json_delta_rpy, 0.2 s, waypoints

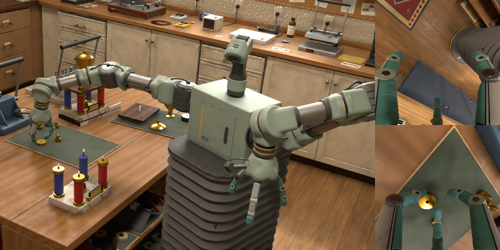R 361 -777 41, 1 -21 -98, -83 -54 10, 48, tips 0 -34 147, 27 16 147, -27 15 147. L 327 362 302, 0 0 -100, 0 -100 0, 142, tips 0 82 147, 71 -41 147, -71 -41 147. Base. Camera 1268 1001 1019, -65 -64 -41, -73 68 9

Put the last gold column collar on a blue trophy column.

{"right": {"position": {"x": -1.0, "y": 27.0, "z": 26.2}, "rotation": {"roll": 11.8, "pitch": 0.7, "yaw": -4.7}, "grip": 0.37, "thumb": {"thumb_x": 0.0, "thumb_y": -0.5, "thumb_z": -0.5}, "index": {"index_x": 2.1, "index_y": 1.1, "index_z": 0.0}, "middle": {"middle_x": -2.9, "middle_y": 1.8, "middle_z": 0.0}}, "left": {"position": {"x": -0.1, "y": 0.1, "z": 0.0}, "rotation": {"roll": -0.1, "pitch": -0.1, "yaw": 0.0}}, "base": {"forward": -0.1, "left": -0.1, "turn_left": 0.0}}
